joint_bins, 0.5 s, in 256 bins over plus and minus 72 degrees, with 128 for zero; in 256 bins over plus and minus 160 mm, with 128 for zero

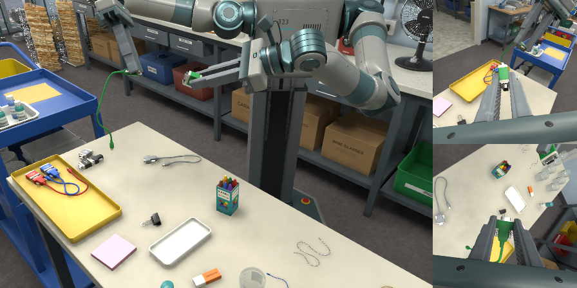R joints 37 102 -14 113 -63 74 -70, 479 -502 354, 46 32 -83, 88 -8 46, 30. L joints 73 -10 -47 72 -84 67 -18, 568 -343 356, -24 -90 -35, -94 14 30, 15. Torso joints 741. Camera 1348 -317 680, -84 2 -54, 3 100 0

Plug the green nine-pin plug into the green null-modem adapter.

79 139 163 122 140 108 100 2 128 128 127 127 129 127 149 0 128
